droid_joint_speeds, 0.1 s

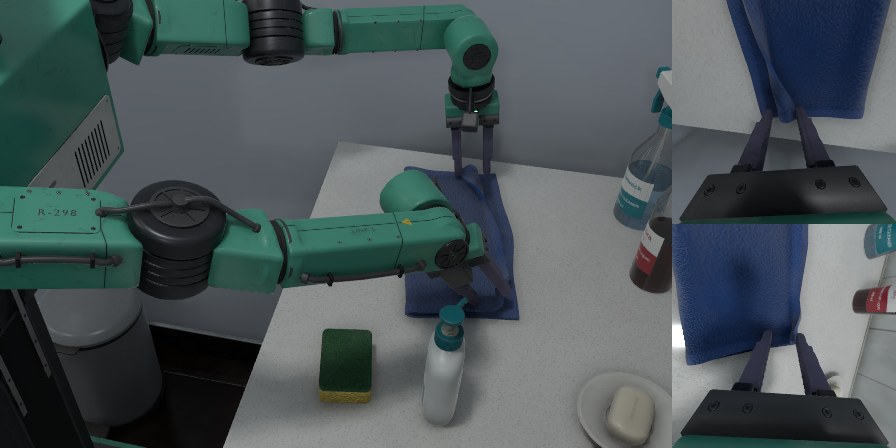R joints 75 -17 -93 17 -97 44 -65, 614 150 35, 46 30 -84, 86 8 50, 35. L joints 64 41 -36 29 -131 80 -102, 571 430 33, 12 6 -99, -98 -15 -13, 35. Torso joints 844. Camera 562 -570 778, -16 73 -67, 98 22 0

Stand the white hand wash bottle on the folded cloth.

[0.06, -0.09, 0.10, -0.20, 0.09, 0.09, -0.18, 0.52, 0.24, -0.11, -0.03, -0.26, -0.09, 0.04, -0.09, 0.52, 0.000]
